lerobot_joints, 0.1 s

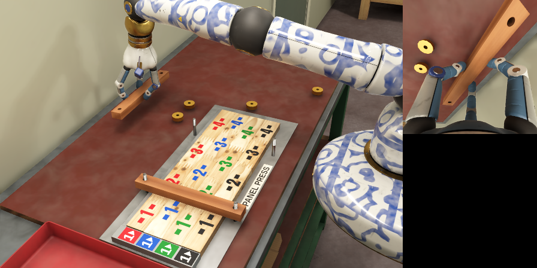R joints -11 74 -56 36 -124 -78 161, 734 -39 93, 11 0 -99, 99 0 11, 50, tips 0 -17 147, 32 25 147, -32 25 147. Torso joints 562. Base. Camera 89 854 722, 38 -72 -58, -90 -44 -3
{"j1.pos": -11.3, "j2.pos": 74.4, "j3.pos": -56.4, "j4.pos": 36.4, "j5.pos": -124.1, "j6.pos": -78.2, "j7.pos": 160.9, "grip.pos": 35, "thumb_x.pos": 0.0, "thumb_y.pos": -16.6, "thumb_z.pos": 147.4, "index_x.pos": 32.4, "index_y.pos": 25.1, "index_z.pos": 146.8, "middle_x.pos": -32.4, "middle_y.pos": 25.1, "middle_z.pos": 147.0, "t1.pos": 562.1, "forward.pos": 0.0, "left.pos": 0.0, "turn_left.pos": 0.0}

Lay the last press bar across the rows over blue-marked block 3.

{"j1.pos": -11.2, "j2.pos": 74.0, "j3.pos": -56.6, "j4.pos": 36.1, "j5.pos": -124.2, "j6.pos": -78.9, "j7.pos": 161.1, "grip.pos": 25, "thumb_x.pos": 0.0, "thumb_y.pos": -3.5, "thumb_z.pos": 141.5, "index_x.pos": 32.9, "index_y.pos": 18.3, "index_z.pos": 146.5, "middle_x.pos": -32.2, "middle_y.pos": 18.8, "middle_z.pos": 146.7, "t1.pos": 562.1, "forward.pos": 0.0, "left.pos": -0.1, "turn_left.pos": 0.0}
